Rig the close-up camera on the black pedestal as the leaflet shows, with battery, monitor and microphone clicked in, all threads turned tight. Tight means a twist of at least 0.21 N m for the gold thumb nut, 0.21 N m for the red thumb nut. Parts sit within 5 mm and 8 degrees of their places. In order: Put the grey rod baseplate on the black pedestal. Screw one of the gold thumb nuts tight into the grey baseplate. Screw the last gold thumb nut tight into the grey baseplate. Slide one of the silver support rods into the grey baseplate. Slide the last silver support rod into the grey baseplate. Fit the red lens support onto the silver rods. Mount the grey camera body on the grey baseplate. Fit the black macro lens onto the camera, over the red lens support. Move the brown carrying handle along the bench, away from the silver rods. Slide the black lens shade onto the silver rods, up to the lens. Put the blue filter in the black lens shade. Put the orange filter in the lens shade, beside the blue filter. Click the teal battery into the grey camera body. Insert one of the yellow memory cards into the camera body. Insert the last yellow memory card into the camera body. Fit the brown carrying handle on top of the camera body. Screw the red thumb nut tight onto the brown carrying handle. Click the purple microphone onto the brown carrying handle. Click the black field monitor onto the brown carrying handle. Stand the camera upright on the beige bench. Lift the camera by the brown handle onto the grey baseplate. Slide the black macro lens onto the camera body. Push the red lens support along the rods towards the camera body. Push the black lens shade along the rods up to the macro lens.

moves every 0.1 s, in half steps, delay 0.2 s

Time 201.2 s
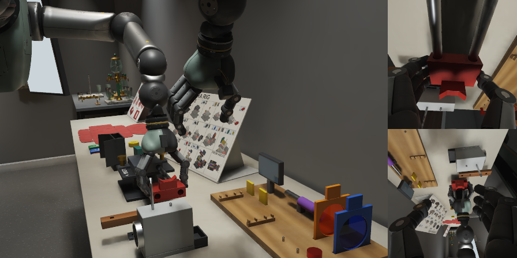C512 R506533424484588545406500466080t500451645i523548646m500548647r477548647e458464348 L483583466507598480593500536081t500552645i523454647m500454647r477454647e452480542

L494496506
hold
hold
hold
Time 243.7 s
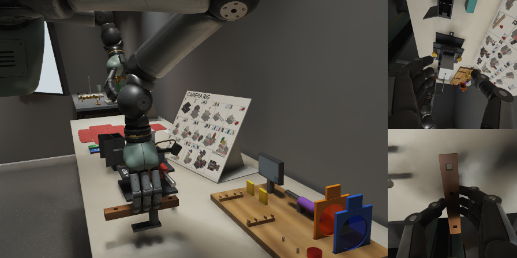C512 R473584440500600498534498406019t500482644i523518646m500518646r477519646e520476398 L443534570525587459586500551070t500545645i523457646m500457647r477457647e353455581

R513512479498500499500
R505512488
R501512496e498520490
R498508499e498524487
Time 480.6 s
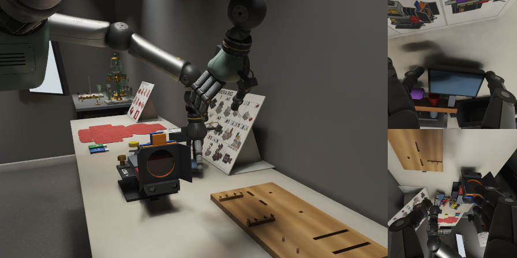C512 R517533458476588541413500450080t500450645i523548647m500548647r477548646e481459376 L504597559500600499512499401114t500572644i523398629m500440647r477400631e440485569

Lt500478504i500506505m500526502r500505504
Li500506505m500523501r500505504
Lt500479502i500506505m500525499r500504503
Li500507505r500503502
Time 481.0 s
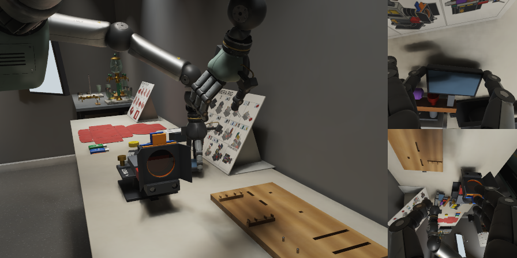C512 R517533458476588541413500450080t500450645i523548647m500548647r477548646e481459376 L504597559500600499512499401104t500567646i523405635m500444648r477408638e440485569

Li500507504m500526499
Li500505503
Li500506504r500499499
L495494503i500507504
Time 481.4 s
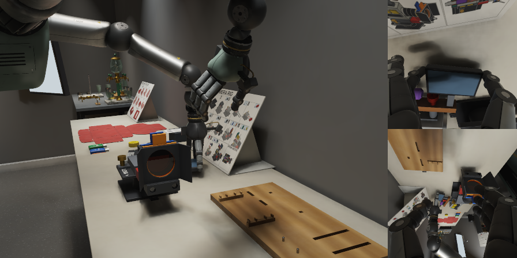C512 R517533458476588541413500450080t500450645i523548647m500548647r477548646e481459376 L504597559500600499512499401104t500566645i523412640m500444648r477413641e440485569

L493488502
L490476502i500502501r500497498
L489462501i500502501
L483448501500502503500
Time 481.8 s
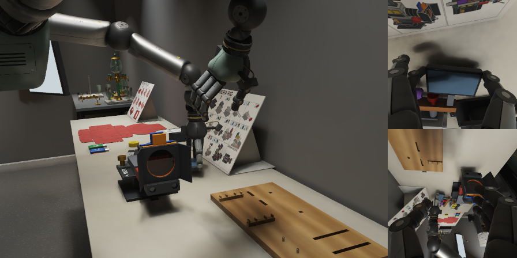C512 R517533458476588541413499450080t500450645i523548647m500548647r477548646e481459376 L504595559500600499513499401104t500566645i523418644m500444648r477415642e440483570

L482440500499504504500
L479440500
L474440499500502503500
L470440501499504504500
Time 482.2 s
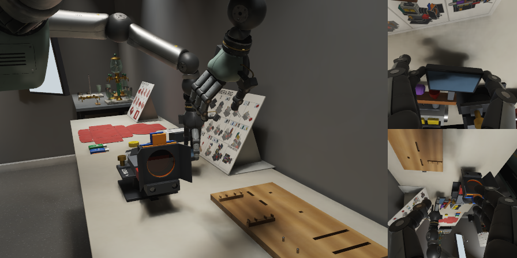C512 R517533458476588541413500450080t500450645i523548647m500548647r477548646e481459376 L501584559498600498512499401104t500566645i523419644m500444648r477414642e438474575

L469438499499504504500
L466442499
L465446501500502503500
L462448501500502506500
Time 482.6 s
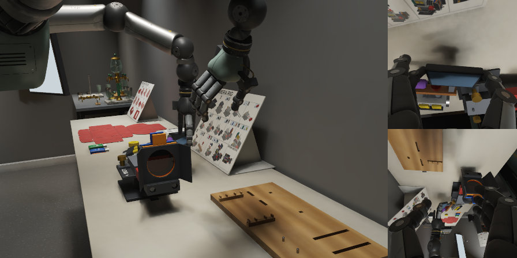C512 R517533458476588541413499450080t500450645i523548647m500548647r477548646e481459376 L495572559497600498510498401104t500566645i523419644m500444648r477414642e435464582

L459450499500504506500
L456452499
L454454497499502504500
L453456499500504506500
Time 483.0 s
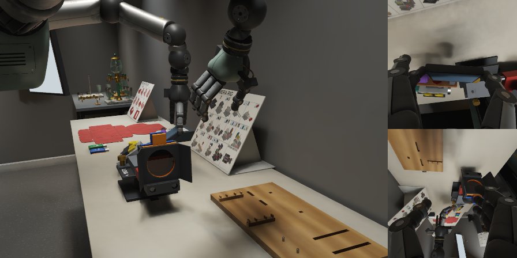C512 R517533458476588541413499450080t500450645i523548647m500548647r477548646e481459376 L486560558494600498509499400104t500566645i523419644m500444648r477414642e430457587

L450458499
L449462501502502504500
L448464499502502504500e481466510
L445466499500504506500e479462508
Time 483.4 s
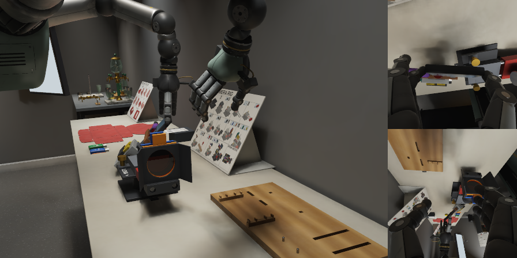C512 R517533458476588541413500450080t500450645i523548647m500548647r477548646e481459376 L478552557492600499508499400104t500566645i523419644m500444648r477414642e425450592

L446470501e480474511
L452476500502502504500e482484511
L462484501e488486505
L473490500e493492502
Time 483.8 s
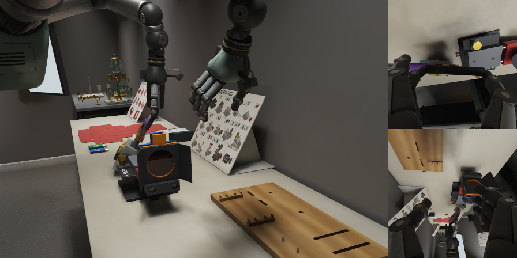C512 R517533458476588541413500450080t500450645i523548647m500548647r477548646e481459376 L467546556490599499507500400104t500566645i523419644m500444648r477414642e419444596

L483494501500502503500
L490496502
hold
hold
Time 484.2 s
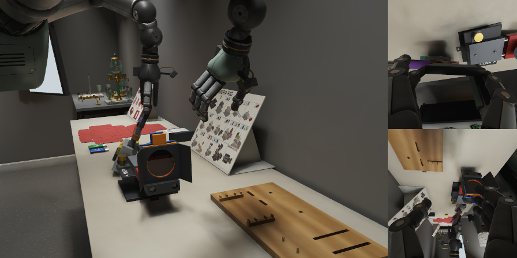C512 R517533458476588541413500450080t500450645i523548647m500548647r477548646e481459376 L463544556488599499506500400104t500566645i523419644m500445648r477414642e417443597

L489496501
L480494501
L472490499502500501500e493482499
L462488498e488468495
L453486496500500503500e483472501
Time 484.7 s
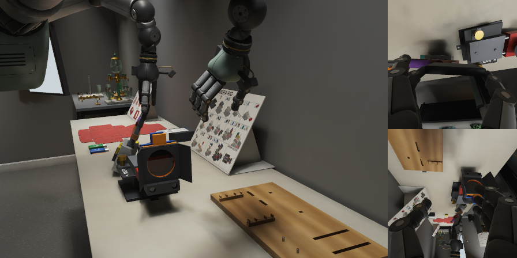C512 R517533458476588541413500450080t500450645i523548647m500548647r477548646e481459376 L461543556488599499507500400104t500566645i523419644m500445648r477414642e415441598

L450488496500500503500
L449490498500500503500
L449492498502500504500
L450494496
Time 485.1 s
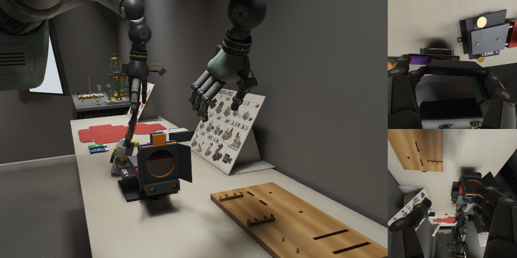C512 R517533458476588541413500450080t500450645i523548647m500548647r477548646e481459376 L451541555487599500507501400104t500566645i523419644m500444648r477414642e410437600

L452496498
L454498497500500503500
L459500499
L464500498500502503500
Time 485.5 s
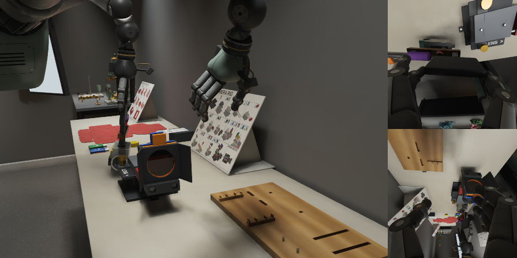C512 R517533458476588541413500450080t500450645i523548647m500548647r477548646e481459376 L441540553485599501507502400104t500566645i523419644m500445648r477413642e406436603

L470500501
L476502500500500503500
L482500500
L486500501502500501500
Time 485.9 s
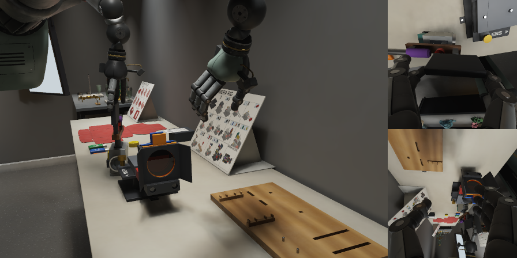C512 R517533458476588541413500450080t500450645i523548647m500548647r477548646e482459376 L434540553484599501507502400104t500566645i523419644m500445648r477413642e404436604

L490500502
hold
hold
hold
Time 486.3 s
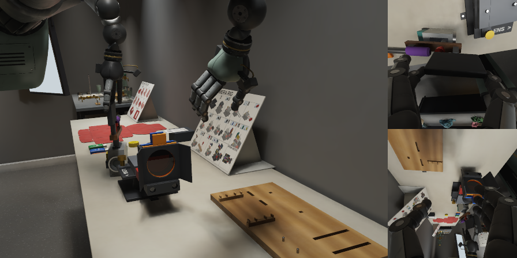C512 R517533458476588541413499450080t500450645i523548647m500548647r477548646e481459376 L431540552484599501507502400104t500566645i523419644m500445648r477413642e404437605

hold
hold
hold
hold
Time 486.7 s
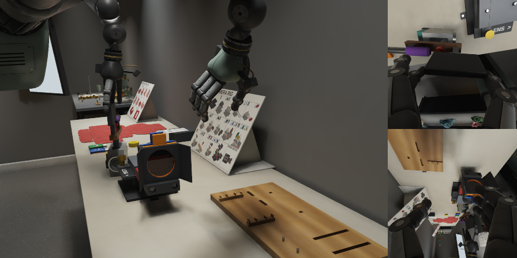C512 R517533458476588541413500450080t500450645i523548647m500548647r477548646e481459376 L431540552484599501507502400104t500566645i523419644m500445648r477413642e404437605

hold
hold
hold
hold
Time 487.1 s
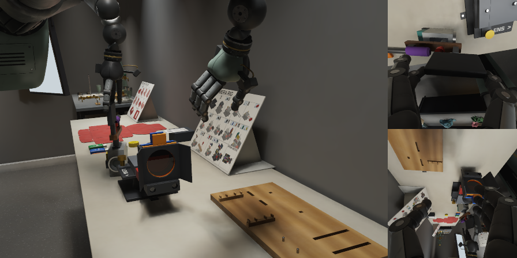C512 R517533458476588541413500450080t500450645i523548647m500548647r477548646e481459376 L431540552484599501507502400104t500566645i523419644m500445648r477413642e404437605

L496496502500500500500
hold
hold
hold
L497496500500500500500
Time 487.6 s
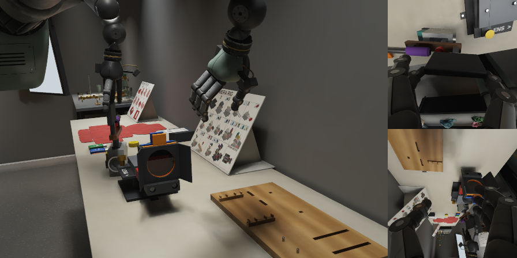C512 R517533458476588541413500450080t500450645i523548647m500548647r477548646e481459376 L431540552484599501506502400104t500566645i523419644m500444648r477413641e403436605

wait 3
L496498502t500484503i500501500m500520501
L497502503t500494502m500508501r500499500
L497502503502498501500t500501500i500499500m500499500
Li500499500
Lm500499500
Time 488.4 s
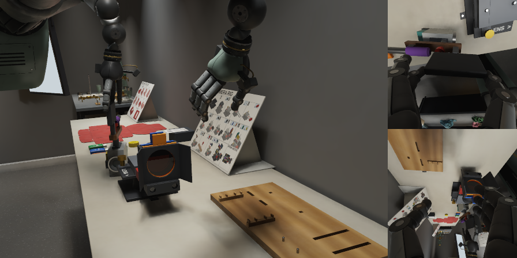C512 R517533458476588541413500450080t500450645i523548647m500548647r477548646e481459376 L431540552484599501506502400105t500567645i523420644m500444648r477413641e404437605

Lt500500501m500499500r500502501
Lt500501501m500497500
L497500500t500505501i500494497m500491500r500496498
Lt500507500i500489493m500486499r500489493
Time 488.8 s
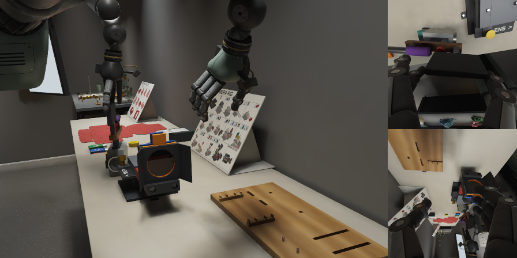C512 R517533458476588541413500450080t500450645i523548647m500548647r477548646e481459376 L431541553483599502507503400110t500570645i523419644m500442648r477414642e404437604

Lt500505500i500485490m500487499r500488492
Li500487491r500491493
Li500489492r500494495
Lt500499500i500493494m500499500
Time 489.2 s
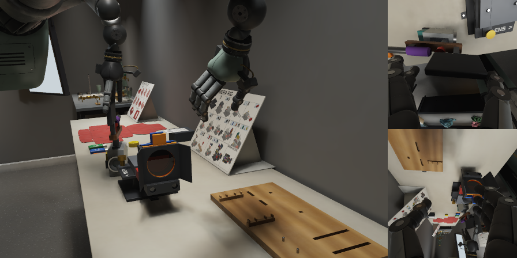C512 R517533458476588541413500450080t500450645i523548647m500548647r477548646e481459376 L431541553483599502507503400126t500576645i523405636m500427647r477403634e404437604

L497498500
L498496499i500497497r500496496
L500488497i500496496
L498480496i500496496
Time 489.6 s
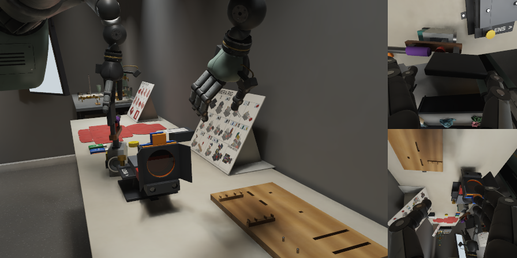C512 R517533458476588541413500450080t500450645i523548647m500548647r477548646e481459376 L432541552483599502507503400126t500575645i523401632m500426647r477402633e404437604

L501470496i500497497r500495495
L504462498e489466488
L503466500i500497498e490462484
L500476500e492470485
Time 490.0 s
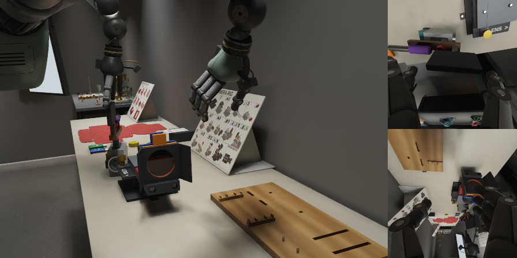C512 R517533458476588541413500450080t500450645i523548647m500548647r477548646e481459376 L433535552483599502507503400126t500575645i523401632m500426647r477402634e403432603

L498488499i500496497e497486492
Li500498498e500496497
hold
hold
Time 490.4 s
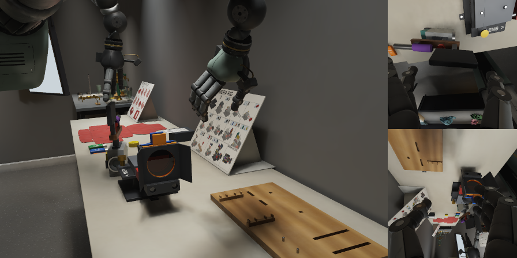C512 R517533458476588541413500450080t500450645i523548647m500548647r477548646e481459376 L433531551483599502507503400126t500575645i523397629m500426647r477402633e401428601

L497498500t500498500m500502500
L497496500t500495500m500505500
L497492500t500491500m500508500
L496490502t500490500m500510500
L495486503497496500500t500489500m500510500
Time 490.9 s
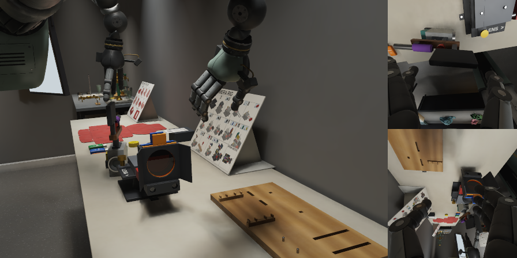C512 R517533458476588541413500450080t500450645i523548647m500548647r477548646e481459376 L433531551483599502507503400124t500572645i523400631m500430647r477402633e401427601

L493482508496492499500t500491499m500510499
L491478513494486498500m500510499
L487478521491480498500t500495500m500510500
L484484534486470498500t500494500m500510500
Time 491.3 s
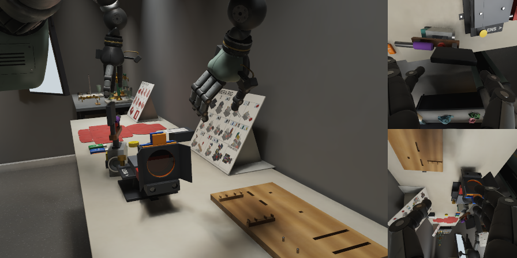C512 R517533458476588541413500450080t500450645i523548647m500548647r477548646e481459376 L433528552484599499511501401099t500560645i523400631m500443647r477402633e396427604

L482492548480460499500t500493500m500505500
L484504571476450500500t500491500m500504500
L485520590470440503500t500491500m500505500
L487536606465434507500t500494500m500501500e394580543
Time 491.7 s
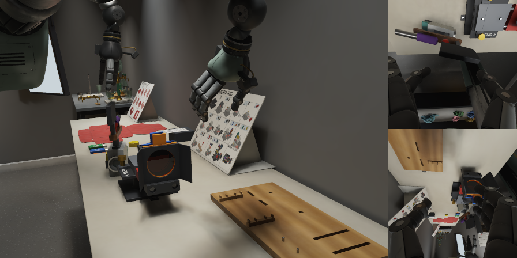C512 R517533458476588541413500450080t500450645i523548647m500548647r477548646e481459376 L430525561487598483536488408084t500554645i523400631m500452647r477402633e376435615

L491550617461430511500t500492500i500499499m500519498r500497497e407578530
L491562617459432517500t500503500i500497498m500501500r500495496e440570520
L492574607456436523500t500501500m500499500
L497586585456444526500t500498500
